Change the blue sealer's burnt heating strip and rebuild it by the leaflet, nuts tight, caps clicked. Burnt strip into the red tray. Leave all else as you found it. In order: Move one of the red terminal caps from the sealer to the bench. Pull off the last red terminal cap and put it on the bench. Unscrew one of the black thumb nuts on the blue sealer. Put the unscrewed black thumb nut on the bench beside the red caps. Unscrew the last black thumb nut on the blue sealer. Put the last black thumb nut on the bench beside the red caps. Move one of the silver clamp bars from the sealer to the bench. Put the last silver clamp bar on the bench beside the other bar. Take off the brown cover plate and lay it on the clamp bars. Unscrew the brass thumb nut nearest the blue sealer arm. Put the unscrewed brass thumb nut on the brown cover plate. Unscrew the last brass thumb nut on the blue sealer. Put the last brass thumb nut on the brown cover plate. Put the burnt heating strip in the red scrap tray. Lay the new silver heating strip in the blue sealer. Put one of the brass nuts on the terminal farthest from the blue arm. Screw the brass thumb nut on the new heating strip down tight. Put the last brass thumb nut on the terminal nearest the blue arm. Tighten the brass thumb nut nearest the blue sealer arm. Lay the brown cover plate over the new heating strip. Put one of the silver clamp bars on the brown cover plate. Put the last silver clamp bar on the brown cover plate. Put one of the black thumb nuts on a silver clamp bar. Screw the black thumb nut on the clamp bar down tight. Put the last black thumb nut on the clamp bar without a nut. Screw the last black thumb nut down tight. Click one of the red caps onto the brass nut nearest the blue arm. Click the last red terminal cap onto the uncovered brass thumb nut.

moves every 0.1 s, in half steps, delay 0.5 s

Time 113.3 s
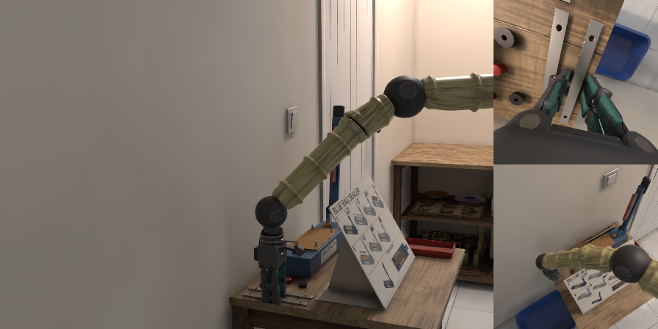C511 R514670639500600500459500409030e607540665

R543440584501550499540
R543440587501552499540e526420558
R543444587501552499540e527428556
R545452591500552497527e530434548
R545462594500552497500e530444545
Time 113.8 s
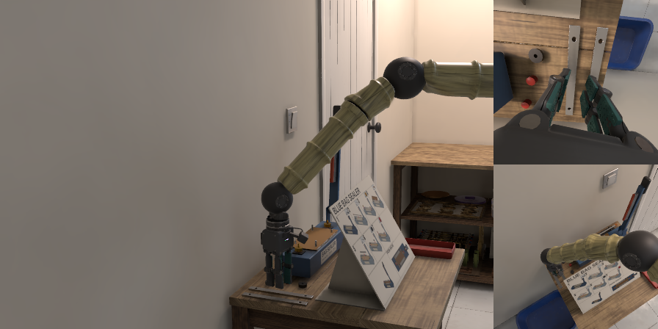C511 R519661650500600500437500422030e609526673

R545472596501552499500
R544484601501554499500
R544500601500554500500
R542516601501554499500
R537526594501552499500e511508536
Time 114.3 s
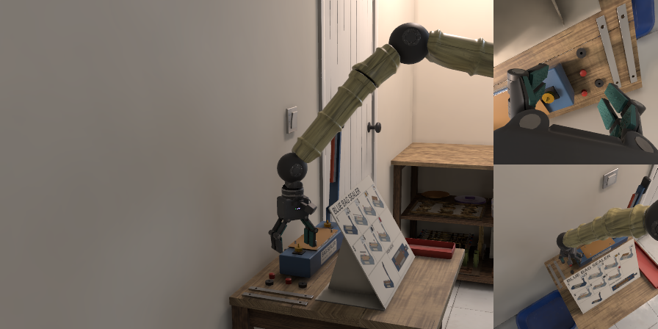C511 R531646674500600500407500462101e616503688

R530530578501544499500
R524528561501536499500
R514520539501524501500
R509512524501514501500
R506504508
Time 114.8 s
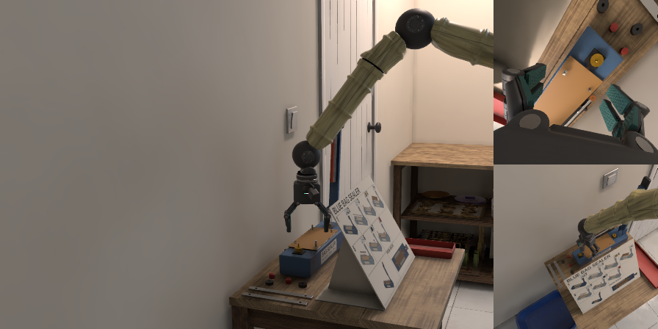C511 R543643702500600500401500513101e623495700

hold
R501498499500500500500
hold
hold
R499508499
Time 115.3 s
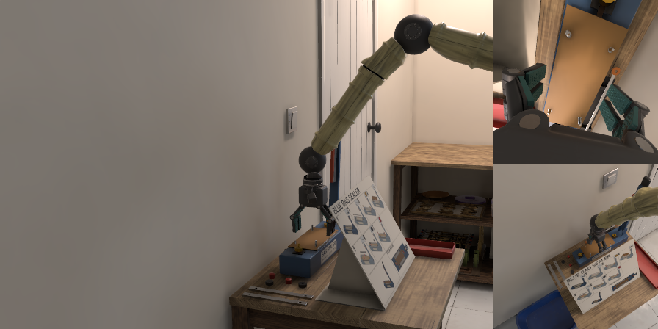C511 R548650717500600500409500542101e624499706

R499518499
R500524500
R500522500
hold
hold
R503498500500500500490
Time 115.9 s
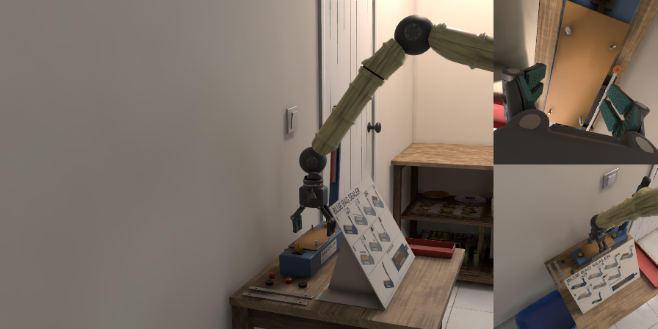C511 R549651718500600500410500543101e624500706

hold
hold
hold
R499500499501500501500
hold
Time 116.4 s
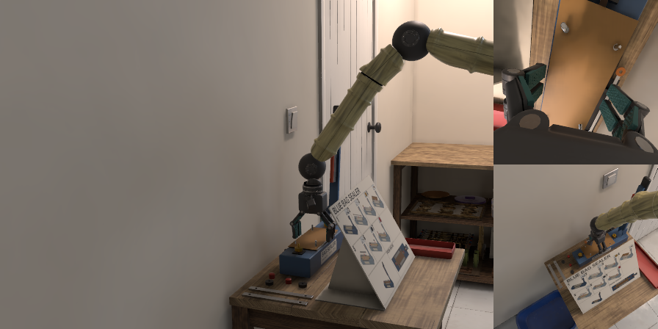C511 R548656718500600500410500543101e622503705

hold
R500496500
R500494500
R500490500
R499488499
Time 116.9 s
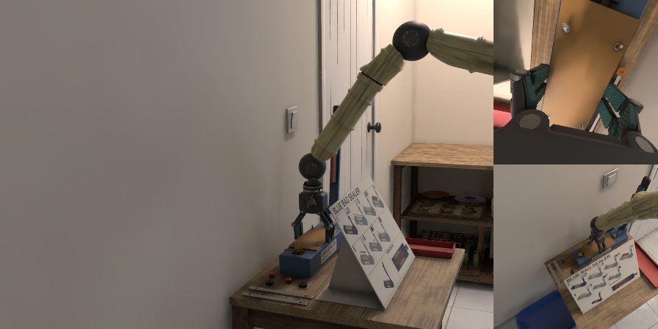C511 R549656718500600500410500543092e622503705

R499484499
R499484499
R499484499
hold
hold
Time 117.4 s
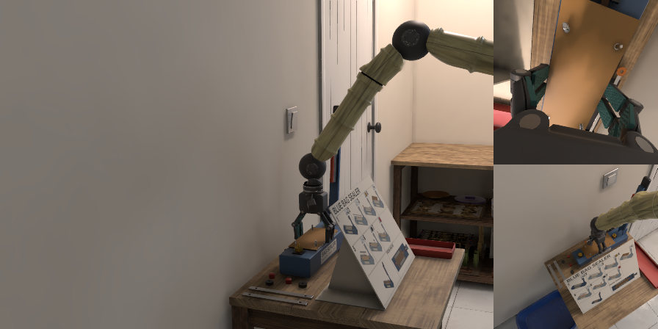C511 R549655718500600500410500543092e622503705

hold
hold
R501486499500500500497
R500474497
R499468492500492500500e510478506
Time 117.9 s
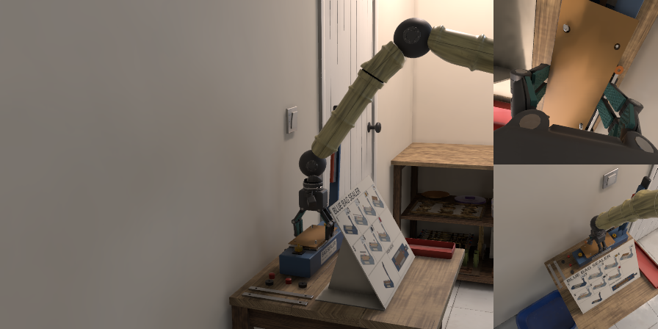C511 R549653718500600500410500543092e623501705

R496468483500482500500
R486466458500470500500
R479466430500458500500
R470468407500452500500
R465472394500448500500e486496461
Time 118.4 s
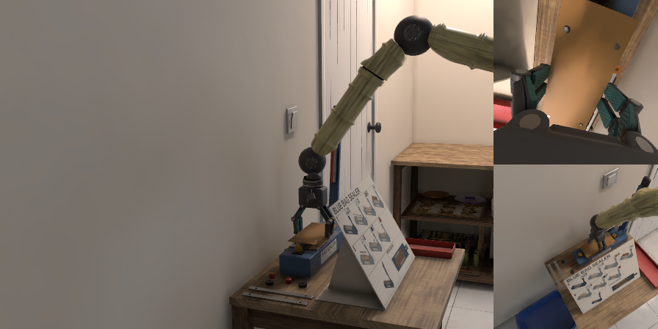C511 R548650717500600500409500542092e623499705

R462484389500444500500e481508459
R459500392500442500500e476522458
R458516391500442500500e473536455
R461528393500442500500e472548456
R462540395500440500500
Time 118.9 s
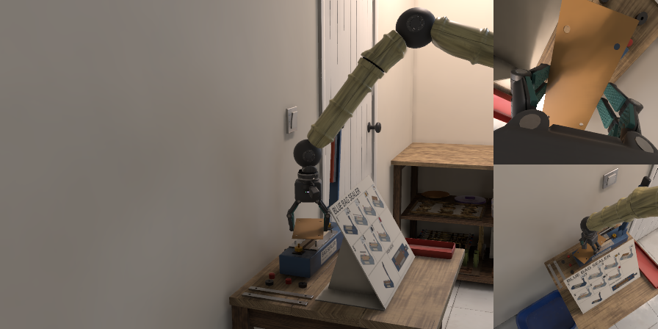C511 R543642700500600500400500507092e624494701

R459550402499440501500
R455562412499442501500
R453570424499444501500
R458570436499450501500
R464562450499460501500
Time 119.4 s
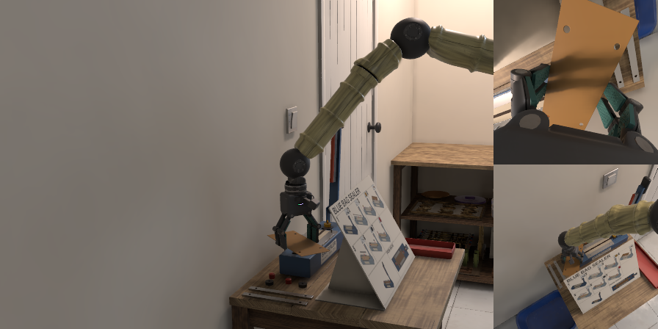C511 R531645670501600501412501452092e617501688

R474546466499470501500
R485534481499482501500
R494526492500492503500
R499520499500498503500
R500508500
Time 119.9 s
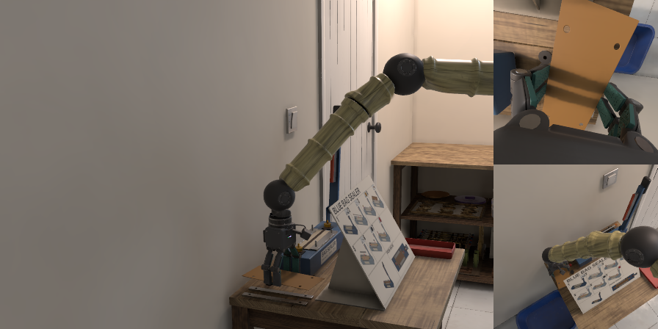C511 R519663648501600501448501414092e609526674

hold
hold
R500500500
R500500500
hold
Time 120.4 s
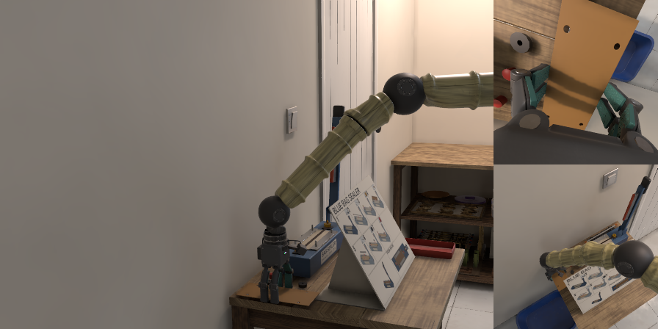C511 R516671645500600500459501409092e608539669

hold
R501498499500500500507
hold
hold
hold
hold
